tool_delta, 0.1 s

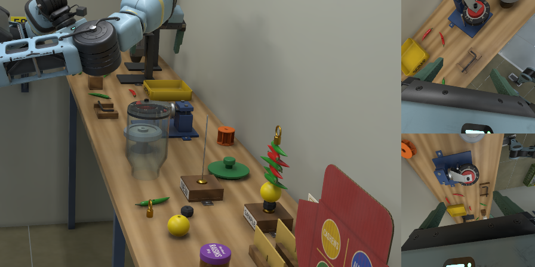R -92 395 1768, -11 93 34, -94 0 -33, 110. L -293 490 1934, 57 81 -17, -64 31 -70, 110. Base. Camera 643, 3 33 94, 100 -8 0

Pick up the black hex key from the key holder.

R500500500 L498503512502487522500 B500500500
